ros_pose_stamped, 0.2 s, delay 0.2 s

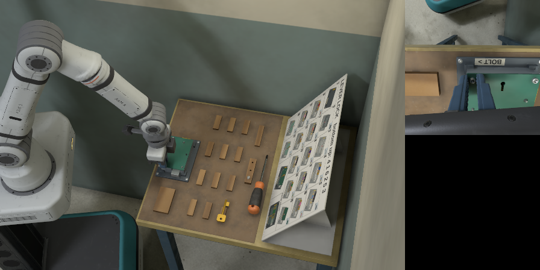R 460 4 51, -1 0 -100, 22 98 0, 11. Base. Camera 645 -918 1544, -4 56 -83, 100 -6 -8
pose: {position: {x: 0.4601, y: 0.0039, z: 0.0514}, orientation: {x: -0.109, y: -0.994, z: 0.000, w: 0.004}}
gripper: {position: 0.0115}
base: {forward: 0.0000, left: 0.0000, turn_left: 0.000}

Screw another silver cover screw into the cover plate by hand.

pose: {position: {x: 0.4595, y: 0.0034, z: 0.0512}, orientation: {x: -0.125, y: -0.992, z: 0.000, w: 0.003}}
gripper: {position: 0.0047}
